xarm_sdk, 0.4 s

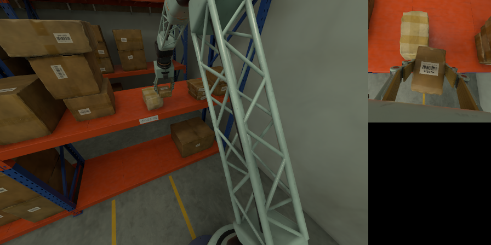R 1008 99 1249, 43 3 -90, 5 -100 0, 98. Base. Head -15 38. Camera 63 187 1651, 76 -20 -62, -26 -97 0
arm.set_servo_cartesian([1008.0, 98.7, 1249.1, -179.7, -25.7, 2.8])
arm.set_gripper_position(475)
base.move(0.0, 0.0, 0.0)
head.move(-15.1, 38.0)

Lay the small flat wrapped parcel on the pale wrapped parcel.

arm.set_servo_cartesian([1095.7, 148.4, 1254.7, -179.6, -29.5, 6.2])
arm.set_gripper_position(451)
base.move(0.0, -0.1, 0.0)
